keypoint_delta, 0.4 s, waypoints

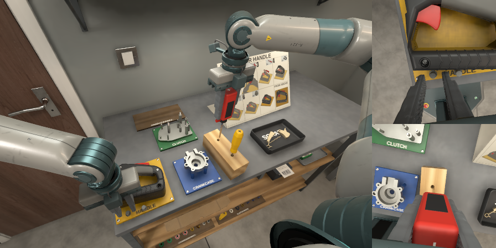R 131 384 449, 0 100 0, 90 0 44, 42. L -180 540 189, 0 100 0, 92 0 38, 29. Base. Head -24 44. Camera 595, 0 70 72, 100 0 0

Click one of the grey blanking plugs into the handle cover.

R497497498509500505491500496 L498501499 B500500500
